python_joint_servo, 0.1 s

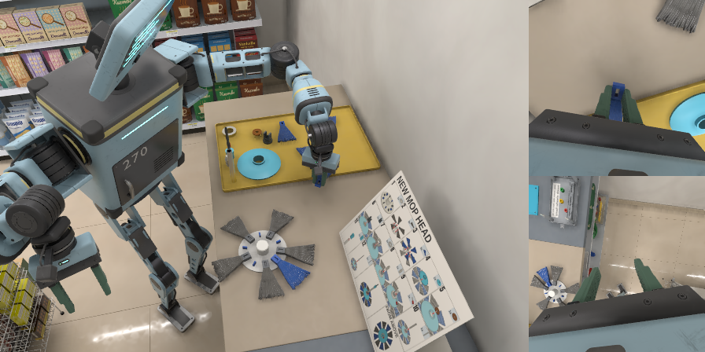R joints 135 73 -89 111 -90 104 -121, 437 -423 355, 31 -14 -94, -39 -92 0, 60. L joints 110 49 -108 88 -87 75 -39, 525 321 74, 0 0 -100, -98 -21 0, 19. Torso joints 478. Base. Camera 966 -489 1073, -44 53 -73, 80 60 -5
right.servo_j([2.362, 1.268, -1.547, 1.935, -1.563, 1.817, -2.111])
right.gripper.move(0.060)
left.servo_j([1.922, 0.852, -1.890, 1.542, -1.518, 1.301, -0.686])
left.gripper.move(0.019)
torso.move(0.478)
base.move(0.000, 0.000, 0.000)

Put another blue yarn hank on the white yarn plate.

right.servo_j([2.364, 1.269, -1.545, 1.935, -1.562, 1.819, -2.111])
left.servo_j([1.905, 0.734, -1.864, 1.563, -1.534, 1.305, -0.727])
left.gripper.move(0.011)
